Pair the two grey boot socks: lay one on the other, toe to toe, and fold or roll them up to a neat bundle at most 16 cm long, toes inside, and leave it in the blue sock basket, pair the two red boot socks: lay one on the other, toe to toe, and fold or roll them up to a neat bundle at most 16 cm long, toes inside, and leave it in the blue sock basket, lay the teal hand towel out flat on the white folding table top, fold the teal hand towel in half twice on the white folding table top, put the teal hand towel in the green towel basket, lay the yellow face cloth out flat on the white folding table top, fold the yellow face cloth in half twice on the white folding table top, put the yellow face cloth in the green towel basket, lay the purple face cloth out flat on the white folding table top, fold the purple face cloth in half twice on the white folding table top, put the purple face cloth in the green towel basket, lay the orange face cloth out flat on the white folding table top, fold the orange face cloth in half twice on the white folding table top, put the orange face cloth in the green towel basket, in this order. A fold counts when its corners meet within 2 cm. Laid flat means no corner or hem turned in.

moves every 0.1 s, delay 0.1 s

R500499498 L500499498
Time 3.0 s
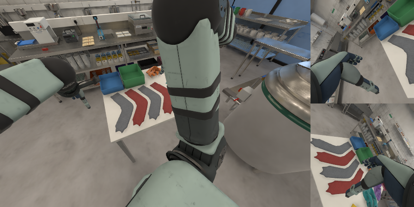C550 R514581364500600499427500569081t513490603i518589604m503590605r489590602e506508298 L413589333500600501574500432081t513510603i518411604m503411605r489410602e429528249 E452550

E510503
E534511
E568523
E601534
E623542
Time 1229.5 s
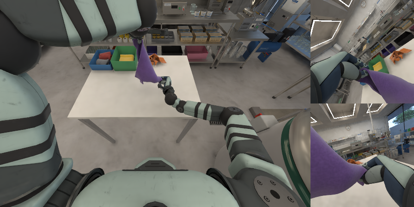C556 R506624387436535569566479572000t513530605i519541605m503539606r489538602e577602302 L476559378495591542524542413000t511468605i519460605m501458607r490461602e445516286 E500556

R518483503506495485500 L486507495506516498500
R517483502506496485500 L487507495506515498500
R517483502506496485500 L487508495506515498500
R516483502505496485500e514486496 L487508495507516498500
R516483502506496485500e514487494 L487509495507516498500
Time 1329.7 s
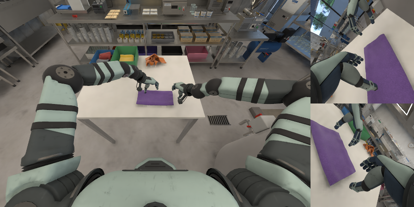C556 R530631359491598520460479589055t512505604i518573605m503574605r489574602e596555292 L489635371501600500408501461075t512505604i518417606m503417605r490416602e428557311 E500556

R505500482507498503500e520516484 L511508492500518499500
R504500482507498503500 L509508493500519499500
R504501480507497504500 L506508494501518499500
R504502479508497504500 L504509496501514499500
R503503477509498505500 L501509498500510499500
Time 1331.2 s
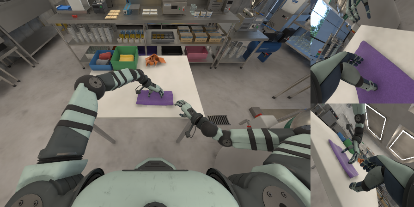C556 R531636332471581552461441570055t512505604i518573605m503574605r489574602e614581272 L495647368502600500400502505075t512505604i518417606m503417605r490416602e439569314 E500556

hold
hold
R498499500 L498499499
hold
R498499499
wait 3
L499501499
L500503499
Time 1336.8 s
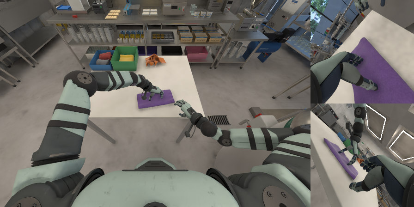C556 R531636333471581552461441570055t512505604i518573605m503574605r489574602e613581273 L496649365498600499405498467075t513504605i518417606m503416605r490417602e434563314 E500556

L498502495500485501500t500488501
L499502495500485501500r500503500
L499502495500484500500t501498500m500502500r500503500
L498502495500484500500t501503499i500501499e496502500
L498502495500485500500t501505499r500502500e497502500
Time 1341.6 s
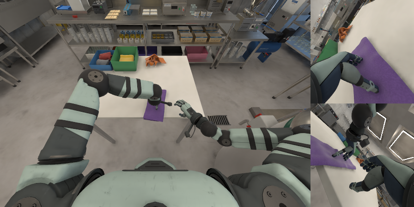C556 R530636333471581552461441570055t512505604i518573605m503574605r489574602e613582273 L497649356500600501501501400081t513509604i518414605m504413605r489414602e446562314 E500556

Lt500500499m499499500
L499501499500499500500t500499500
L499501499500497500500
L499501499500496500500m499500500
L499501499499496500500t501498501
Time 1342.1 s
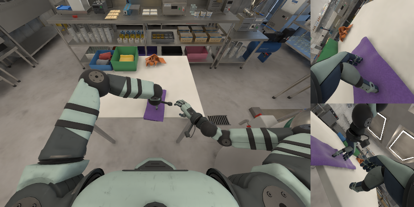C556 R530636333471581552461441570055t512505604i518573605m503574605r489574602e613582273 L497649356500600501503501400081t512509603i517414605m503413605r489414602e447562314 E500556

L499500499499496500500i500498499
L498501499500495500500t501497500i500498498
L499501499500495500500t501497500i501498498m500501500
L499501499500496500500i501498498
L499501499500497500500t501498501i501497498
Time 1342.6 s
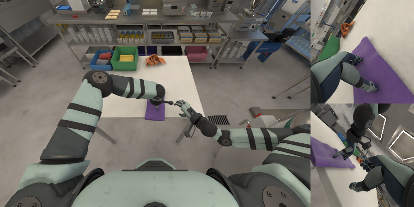C556 R530636333471581552461441570055t512505604i518573605m503574605r489574602e613582273 L497649356500600501511501401080t513506604i518414605m503413605r489414602e449563313 E500556

Lt501498500i500496497m499501500
L499501499499499500500t501497500i500495496
Lt501497500i500495497
Li500497498
Li500502502m500501500
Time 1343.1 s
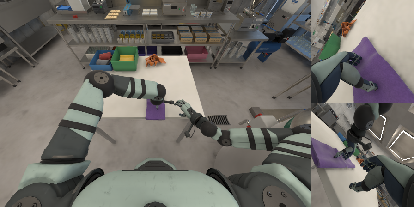C556 R530636333471581552461441570055t512505604i518573605m503574605r489574602e613582273 L497650356500600500513500401080t513504604i518410602m503414605r489414602e450563313 E500556

Li500505503
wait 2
Li500503501
Lm500501501
Li500503501
hold
Lt500499500
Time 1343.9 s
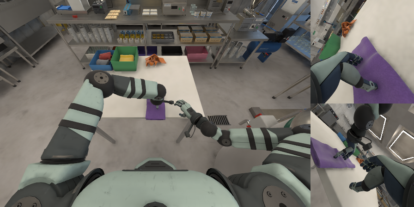C556 R530636333471581552461441570055t512505604i518573605m503574605r489574602e613582273 L497649356500600500513500401077t513504604i518414605m503415605r489414602e450563313 E500556

hold
L500501497i500502501
L500501496
L501501495500500500500
L501501495i500503501
L501501495
L501501495
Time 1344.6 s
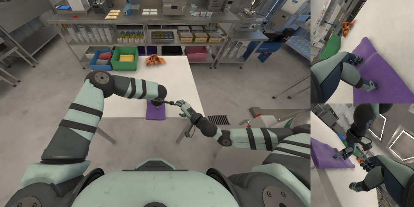C556 R530636333471581552460441570055t512505604i518573605m503574605r489574602e613582273 L497649355500600501513501401076t513503604i518415605m503415606r489414602e451563313 E500556

hold
hold
Li500501500
Lm499500500
L499500498500501500500
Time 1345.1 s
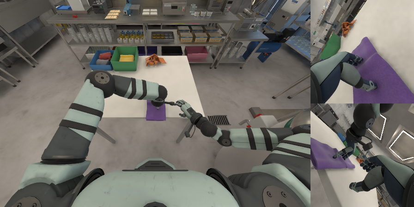C556 R530636333471581552461441570055t512505604i518573605m503574605r489574602e613582273 L497649355500600501513501401075t513503604i518416606m503415606r489414602e451563313 E500556

L499495498500502500500
L499490498500502500500i500498498
L499491499i500497498m500499499
L499495499t499503501m501499500
Lt499504501
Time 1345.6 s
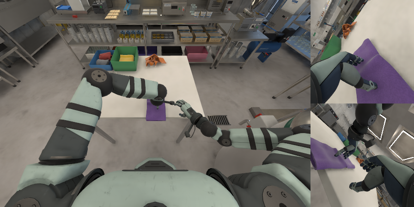C556 R530636333471581552460441570055t512505604i518573605m503574605r489574602e613582273 L497647354500600501511501401074t513503604i517419607m503415605r489414602e450561313 E500556

hold
L499499499501501500500t500497500i500496499m500502500r500502500
R498500498 L499496499501502500500t500493500i500499499m500505500r500505500
R496500497 L498492499502503500500t500490500i500503499m500509500r500509500
R493501495501500501500 L497487498504506499500t500491499i500508499m500511500r500510500
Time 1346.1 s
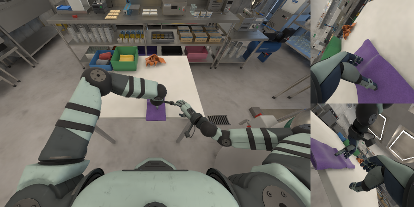C556 R530636332471581552460441570055t512505604i518573605m503574605r489574602e613582273 L497646354500600502509502400072t512502606i517418606m503417605r489417602e449560313 E500556

R491501494 L495485497505510499500t500500499i500508499m500505500r500505500
R489502494502500501500 L493489495508513499500t500499500i500503500m500504500r500504500
R488502495 L492493492510514498500t500497500m500501500
R489502495502500500500 L492496487511515497500t501490500i500502501m500502500e471499499
R489501495 L491496485511515497500t500499500i500502500
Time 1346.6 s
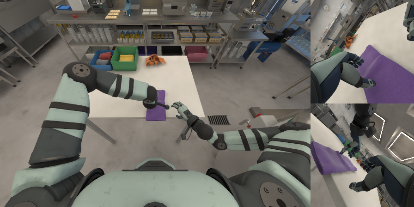C556 R525637330470579553461439569055t512505604i518573605m503574605r489574602e610586277 L495640352504599515489516402058t512495605i517425606m503425605r489426602e441555312 E500556

R489501495501500501500 L491497482511515497500t500495500i500504500m500503500
R489501496502500501500 L491498481511515497500t500504500i501500500m500501500
R490502496502500501500 L491499481510514497500
R490502495 L492500481509513497500i500499500m500499500e469504493
R490502495501500501500 L495500482508511497500e473507494
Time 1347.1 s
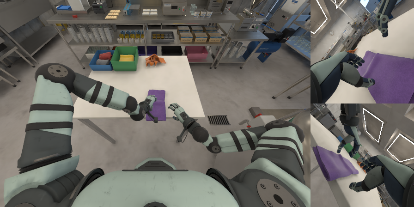C556 R520638329469577555462436567055t512505604i518573605m503574605r489574602e606592281 L491639344514594532465535413055t513494605i518427606m503427605r489426602e425554310 E500556

R491502495 L496500485507507497500e484510497
R492502495502500501500 L498499487506504497500e495510500
R493501495 L500500486506503496500e503513505
R493501495 L498500487506503496500e511516508
R492502495502500500500 L497499488506502497500e512524509
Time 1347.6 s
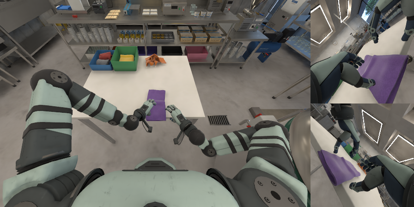C556 R516639327468576557463435566055t512505604i518573605m503574605r489574602e603597284 L489640336522589541459546421056t513495605i517427606m503427605r489426602e418559309 E500556

R491502495 L497500488506501497500e510538508
R491502494502500501500e492516499 L499503485505502496500e490557500
R491502494e494516497 L498502486506501496500e468568485
R490502493501500501500e493515497 L496501487506500496500e462567477
R490503493501500501500e492515498 L495502486507501496500e468560469
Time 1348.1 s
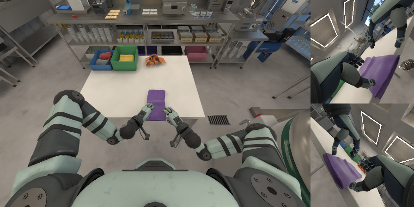C556 R512640324467574559463433564055t512505604i518573605m503574605r489574602e599605284 L488641330527584547460554426056t513495605i517427606m503427605r489426602e415582309 E500556

R489506491502500501500e489522494 L496505482511502494500e471563460
R487510491503500502500e488526490 L496510480513502493500e477559457
R490515493504500502500e491524487 L496515485512501494500e487541465
R495519497504500502500e494519486 L499519492509501495500e494527476
R498522500504500502500e496516486 L501522498506501496500e498520482
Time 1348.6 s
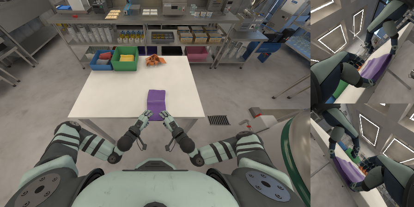C556 R507646321465570562465429561055t512505604i518573605m503574605r489574602e594616280 L486646323535572560463570439056t513495605i517427606m503427605r489426602e402611292 E500556

R498523501503500502500e496514487 L501523499504500497500e500517484
R499519500e496510491 L501518499503500498500e501513487
R499512499 L501511499e501509492
R500505499501500500500 L501505499e500504496
hold
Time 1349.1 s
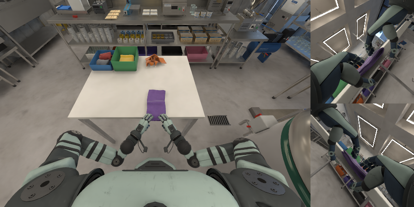C556 R506655322464567565467426559055t512505604i518573605m503574605r489574602e592622275 L486655323538567564466574443056t513495605i517427606m503427605r489426602e402619284 E500556

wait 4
L500500500
R501499500 L501500500
hold
hold
R500500500
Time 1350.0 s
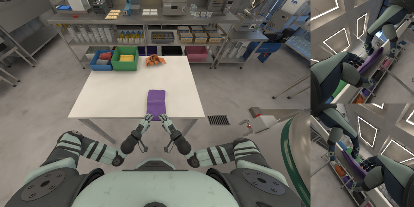C556 R506655322464567565467426558055t512505604i518573605m503574605r489574602e592622274 L486655323538567564466574443056t513495605i517427606m503427605r489426602e402620284 E500556

R500500503 L500499502
R501500506500501501500 L500499505500499500500e499501498
R501499508 L500499507500498500500e499503496
R501500507499501500500 L500500506500498500500e499503496
R501501504 L500501504e499503496
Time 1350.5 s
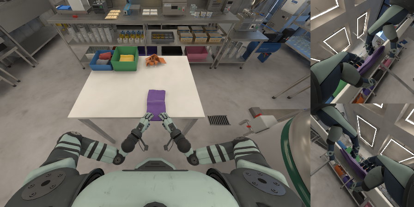C556 R506655325464567565468425558055t512505604i518573605m503574605r489574602e592622275 L486655325537567564467574442056t513495605i517427606m503427605r489426602e401620283 E500556

R500502501 L500502501e499503495
R500502500 L500502500e499503494
R500503500 L500502500e499503495
R500502501 L500502501e499502498
R500501502 L500501502
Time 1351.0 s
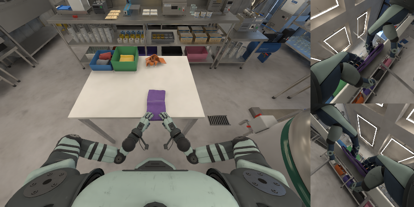C556 R507657326464567565468426559056t512505604i518573605m503574605r489574602e592621276 L487657327537567565467574442056t513495605i517427606m503427605r489426602e401622280 E500556

R500500503 L500500503
R500500503 L500500503
R500500503 L500499502
R500500502i499500500 L500499502
R500500501 Li501500499
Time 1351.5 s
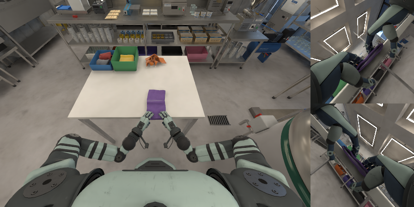C556 R507657328464567565468426559056t512505604i518574605m503574605r489574602e592621277 L487657328537567565467574442056t513495605i517427606m503426605r489426602e401622281 E500556

Rm501499499
hold
Rm501499500
Rt500502500i500497500m500498500r500498500 Lt500499500i499504501m500502500r500502500
R499498500t500505500i500494500m500495500r500495500 L501499500t500495500i499507501m500505500r500505500
R498497501t500505500 L502498501r500505500
R497497502t500505500i500494500m500495500r500495500 L502497502m500505500r500505500
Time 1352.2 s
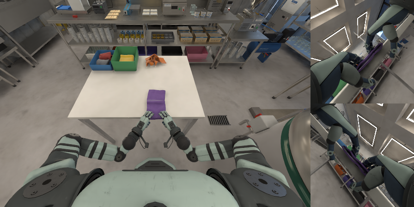C556 R507656328464567565468426559053t512507604i517573605m504573605r489572602e592621277 L487656328537567565467574442053t513494605i518429606m504428605r489428602e401621281 E500556

R497498502t500505500i500495500m500495500r500495500 L502497501t500496500i500504500m500505500r500505500
R497498502i500495500m500495500r500495500 L503498501t500496500i500505500m500505500r500505500
R498497501t500504500i500495500m500496500r500495500 L503498502t500496500i500505500m500505500r500505500
R498497501t500504500i500495500m500496500r500495500 L503497502t500496500i500506500m500505500r500505500
R498497502t500504500i500495500m500496500r500495500 L502497501t500496500i500507500m500505500r500505500
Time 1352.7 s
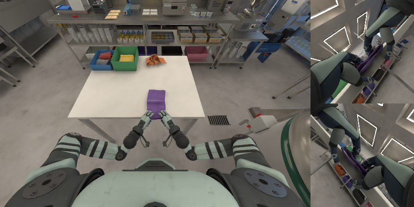C556 R505655330464567565468426559040t513514604i517566605m504566605r489565602e591621278 L488655330537567565467574442040t513488605i517436606m503435605r489435602e402621282 E500556

R498497500t500504500i500495500m500496500r500495500 L501497500t500496500i500507500m500505500r500505500
R500497498t500504500i501496500m500496500r500495500 L500497498t500496500i500507500m500506500r500505500
R501497497t500504500i501495500m500496500r500495500 L499497497t500495500i500508500m500506500r500505500
R501496497501501500500t500504500i500495500m500496500r500495500 L499497497t500495500i500508499m500506500r500505500
R501496497t500504500i500495500m500496500r500495500 L499496497t500495500i500509499m500506500r500505500
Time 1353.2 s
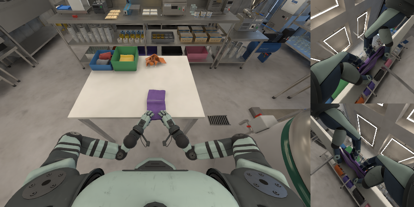C556 R505654330464567565468426559028t513519604i518559605m504560605r489558602e591620278 L488654330537567565467574442027t513482605i517444606m503442606r489442602e402621282 E500556

R500497497500500500500t500504500i500495500m500496500r500495500 L499496497t500495500i500509499m500506500r500505500
R501497498t500504500i500495500m500496500r500495500 L499497497t500495500m500506500r500505500
R501496498t500504500i500495500m500496500r500494500 L499497498t500495500i500507500m500506500r500505500
R501497497t500504500i500494500m500496501r500494500 L499497498t500495500i500507499m500507499r500505500
R501497497t500505500i500494500m500496501r500494500 L498497498t499494500i500508498m500507499r500506500
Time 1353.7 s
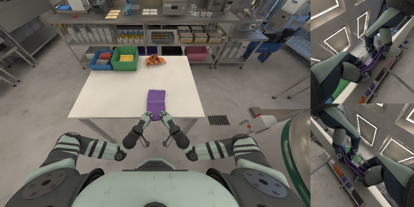C556 R505652329465567565468426559016t513525605i518552606m504554605r489551602e591620278 L488652329537567565467574442011t513475605i517452606m503450606r489450602e401620282 E500556

R501497498t500505500i500494500m500495500r500494500 L498498497t499494500i500508498m500507499r500506500
R501497498t500505500i500493500m500494500r500494499 L499498498t500493499i500507498m500506499r500506500
Rt499505500i500492499m500494500r500494499 Lt500492499m500507499r500506500
Rt499506500i500491498m500495500r500494499 L499499499t500491497i499505498m500504498r500506499
Rt499508499i499493498m500494499 L499499499t501483494i498509496m501506496
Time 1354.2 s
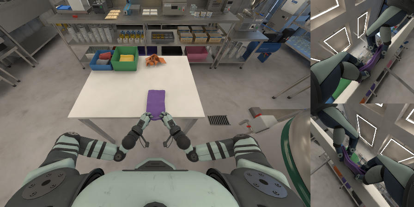C556 R506651328465567565468426559006t513529605i518547607m504547606r489542602e592620278 L488651328537567565467574442004t513473606i518457606m503456607r489458603e400620282 E500556

Rt499504499i499495499m500493499 Lt502475490i498514494m501509495
R501499500m500493499 Lt502474490i498514494
Rt500507498i499494498m500496499 Lr501501500
Rt500516495i499490496m500497497
Rt501524492i498487495m500495496
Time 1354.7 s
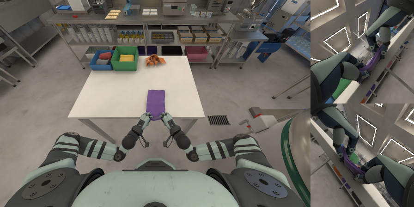C556 R506651328465567565469426559004t513527606i518545606m504543607r489538602e592620278 L488651328537567565467574442001t513472605i520459605m503458606r489461602e400620282 E500556

Rt502529489i498485494m500493496 Lt501474490i495512495
hold
Rm501493496 L499499499
R501498499i498484493 L499497500499500500500i496514494
R500494500498500500500 L500494500498500500500
R500488501496500499500 L501488500497500500500
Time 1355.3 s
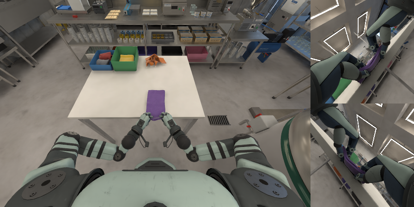C556 R506650328465567565469426559002t513530606i518544606m503544606r489539602e592620278 L487650328537567564467574441000t513471606i520458606m502458606r490461603e400619282 E500556

R500483502495500499500 L501482501495500500500
R500478504493500500500 L501477504493500500500
R500475507491500500500 L501475507491500500500
R499476509489500500500 L501476509489501500500e488471512
R499479511487499500500e513465512 L501478511487501501500
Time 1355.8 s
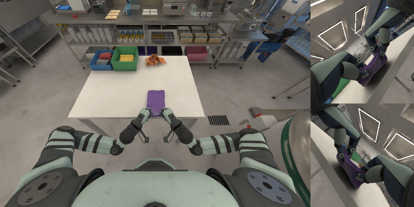C556 R506640330465575556468434568002t512530606i517544606m503544606r489538602e595612282 L488640331537575555467566432000t513471606i520458605m502458606r490462602e397613286 E500556

R499481512487499500500 L501481512487501501500t502474490
R500482514487499500500e512447515 L501483513487501500500
R500485515487499500500e506441518 L501487514487501500500e495440517
R501488516486500500500e500446516 L499489515486500501500m502509496
R502492516485500500500e494458513 L498492516486500501500
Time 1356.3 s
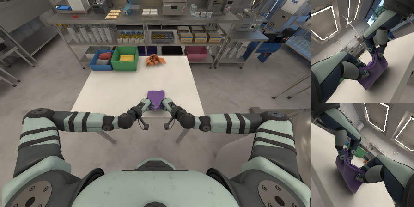C556 R505632338464585538468451581002t512530606i517544606m503544606r489538602e601589289 L489631338537585537466549420000t513471606i520458605m503458606r490462602e392589294 E500556

R502493517485500499500 L498494517485499501500
R502495517485500499500 L499496517485500501500
R502496518485501499500 L500496518485500501500
R501497518485501499500 L500497518485500501500
R500497519485500500500 L500496519485499501500
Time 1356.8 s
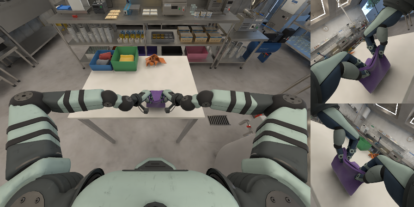C556 R506629347465592515469473591002t512529606i517543606m503544606r489538602e597572295 L489629347537592514466527410000t514471606i520459605m506458607r490462602e397572299 E500556

R501497519486500500500 L500498519485500501500
R501498520486500500500 L501498520486500501500
R501500521486500499500 L501500521486500500500
R501503522486500499500 L501502522486500500500
R501506522486500500500 L500507522486500500500e522504512
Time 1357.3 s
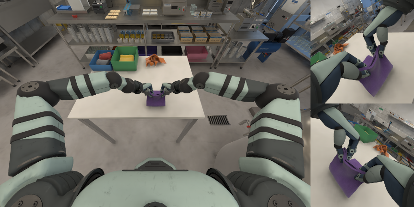C556 R507629357464593490469498595002t512529606i517543606m503544606r489538602e589566301 L489628357536593489466502406000t513471606i520459605m506458607r490462602e405566304 E500556

R501511522486500500500 L501511522486500501500e528507514
R501514521487500500500 L501515521486500501500
R501515520488500500500 L501515519488500500500
R501517518489500500500 L501517517489500500500
R501519516490500499500 L500519516490500500500
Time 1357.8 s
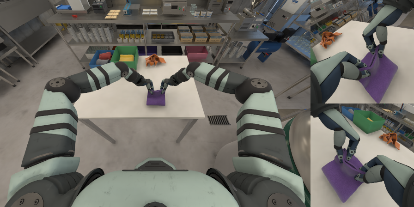C556 R507635368464587467469522592002t511529606i517543606m503543606r489538602e575568307 L490635368536587467466479408000t513471606i520459605m506458607r490462602e418568310 E500556

R501519515492500499500 L501520514491500500500
R500517513494500500500 L500518513493500500500
R500512509496500500500 L500513509495499500500
R501508505497500500500 L500507505
R500503502 L500503501
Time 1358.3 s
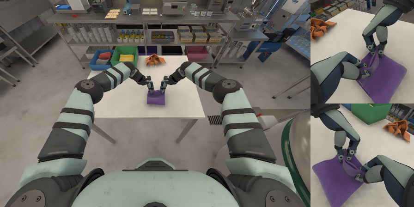C556 R507644374464582456469534589002t511529606i517543606m503543606r489538602e560573312 L490644374536582455467466412000t513471606i520459605m506458607r490462602e435574314 E500556

hold
hold
hold
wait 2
R501499497 L499499497
hold
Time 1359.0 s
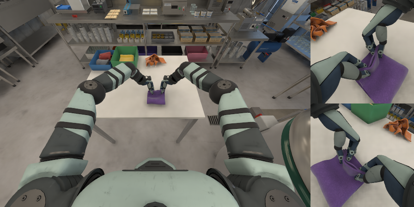C556 R507645375464582455469534589002t511529606i517543606m503543606r489538602e557574313 L490645375536582455467466412000t513471606i520459605m506458607r490462602e437575314 E500556

hold
hold
L499499499499501500500
R500500499 L500500500
R500500500 L500500501
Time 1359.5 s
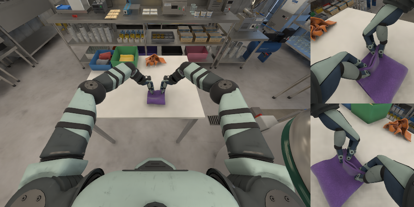C556 R508645375464582455469534589002t511529606i517543606m503543606r489538602e557574312 L490645375536582454466466412000t513471606i520459605m506458607r490462602e438575314 E500556

R499500501 L500500501
hold
R499499500 L499500500
R500499499 L499499500500500501500
hold
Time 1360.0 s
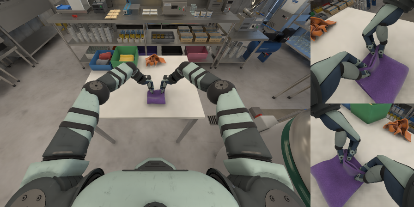C556 R507645376464582455469534589002t511529606i517543606m503543606r489538602e555574313 L490645377535582454466465412000t513471606i520459605m506458607r490462602e441575314 E500556

L500499497500500500500
L500499497
Ri499486494
Rt503520493i500492497m500498498r500505501 Lt501481493i497507497m498503497r499496500
Rt502505497i500506500m500507499r499512501 Lt500495497i498495500m498493499r500491500
Rt501495498i500512500m500511499r500516500 Lt500505499i499486501m499488500r499484500
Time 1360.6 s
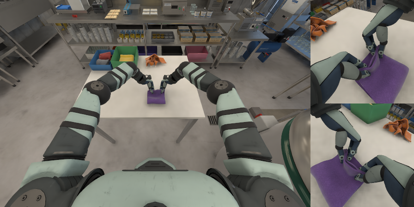C556 R507645376464582455469534589002t511529606i518543606m503544606r489539602e555574313 L490645377535582454466465413000t513471606i519459605m505458607r490461602e442575314 E500556

Rt501492499i499513499m500512500r500516501 Lt500507499i500484500m499488499r500488500
Rt501490499i500512498r501508500 Lt501508499i499487498m500490499
Rt500495500i500505499m500504500r501504500 Lt500504499r501494500
Rt500499500i500501500 Lt500501500i500498500m500498500
Lr500497500
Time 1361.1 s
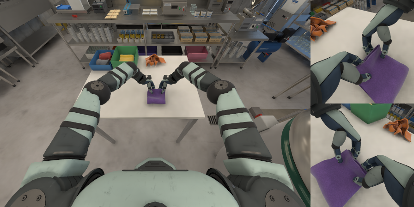C556 R507645376464582455469534589024t513521604i518558605m503557605r489556603e555574313 L490645377535582454466465413023t513478604i517443605m504443605r489446602e442575314 E500556

hold
Li500501500
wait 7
R500499498t500496500i500504500m500504500r500504500 L499499498t500503500i500497500m500497500r500496500
Rt500493500i500507500m500507500r500508500 Lt500507500i500493500m500493500r500493500
R501498499t500489500i500510500m500510500r500510500 L499499498t500510500i500490500m500490500r500490500
Rt500488500i500511500m500511500r500511500 L499498498t500511500i500489500m500489500r500489500
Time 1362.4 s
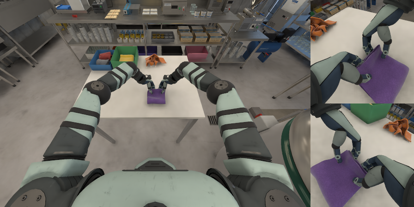C556 R507645376464582455469534589029t513519604i518560605m503560605r490560602e555574313 L490645377535582454466465413028t512481605i518441605m503441605r489440602e442575314 E500556

Rr500508500 L499498498t500509500i500491500m500491500r500491500
R500498498 L499498498
R501498498i500502500 L499498498
R501498498
R501498499 L499498498
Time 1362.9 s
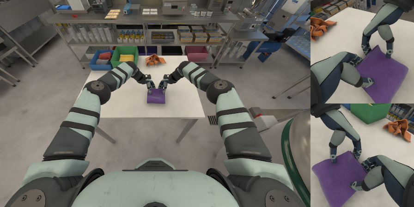C556 R508644376464582455469534589051t513507604i518571605m503571605r490571603e555574313 L490644377535582454466465413051t512492605i518429605m503429605r489429602e442575314 E500556

L499498498
R500498498 L499498498
R501498498 L499498498
hold
L499499498
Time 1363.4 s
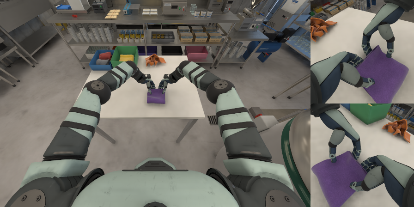C556 R508644377464582455469534589052t513507604i518572605m503571605r490572603e554574313 L489644377535582454466465413052t512492605i518428605m503428605r489428602e442575314 E500556

hold
hold
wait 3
L500499496
hold
hold
